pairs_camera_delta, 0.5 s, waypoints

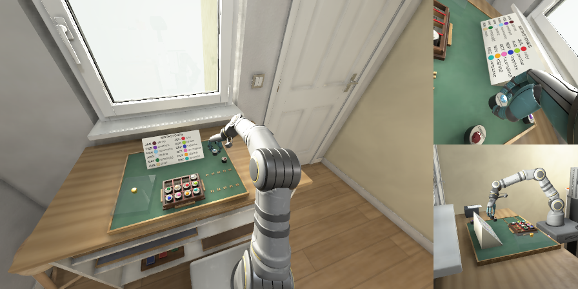R -9 32 741, -2 77 64, -88 -32 35, 22, tips 13 21 104, 18 57 105, 3 54 105. Base. Camera 569, 0 -78 -63

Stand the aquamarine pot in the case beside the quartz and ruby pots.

position x=-100 y=+55 z=-109 rotation rx=-0.1 ry=+0.0 rz=-0.1 grip=-16 thumb thumb_x=+1 thumb_y=+14 thumb_z=-3 index index_x=-1 index_y=-9 index_z=-2 middle middle_x=+0 middle_y=-4 middle_z=-2 | base forward=+0 left=+0 turn_left=+0.0
